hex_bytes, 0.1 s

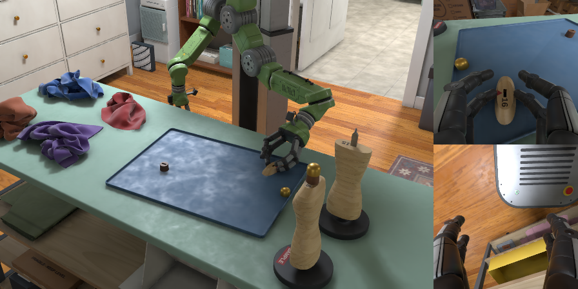R -176 1078 1968, 0 100 0, 51 0 -86, 126, tips 18 -74 147, 18 74 147, -18 74 147, -18 -74 147. L 158 815 1228, -62 50 -61, -70 1 72, 38, tips 18 27 147, 18 -27 147, -18 -22 146, -18 22 146. Base. Camera 1627, -1 52 85, 100 1 0

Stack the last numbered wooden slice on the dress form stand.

8008008008008008000008008008008008008008008008008008008007F77727F389D7FE7A1B2D800800800800800800800800800800800800800800800
